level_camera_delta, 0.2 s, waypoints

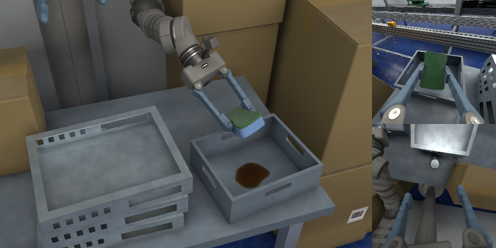R -247 434 858, 0 100 0, -78 0 -62, 124. L 122 642 733, 58 46 -68, -81 19 -56, 49. Camera 797, 0 67 74, 100 0 0

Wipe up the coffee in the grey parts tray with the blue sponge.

R500500500 L507501494502499500498
